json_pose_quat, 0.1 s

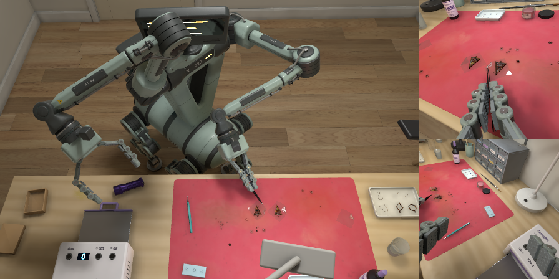R 353 -497 255, 80 10 -59, 8 -100 -6, 116. L 532 -174 35, 80 -20 -57, -24 -97 0, 3. Camera 794 -603 1025, -40 39 -83, 71 71 -2
{"right": {"position": [0.353, -0.497, 0.255], "rotation": [0.042, -0.891, -0.022, -0.451], "gripper": 0.116}, "left": {"position": [0.532, -0.174, 0.035], "rotation": [0.058, 0.879, -0.105, 0.462], "gripper": 0.003}}

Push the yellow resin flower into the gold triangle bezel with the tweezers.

{"right": {"rotation": [0.043, -0.891, -0.022, -0.451]}, "left": {"position": [0.516, -0.191, 0.035], "rotation": [0.032, 0.883, -0.055, 0.464], "gripper": 0.000}}
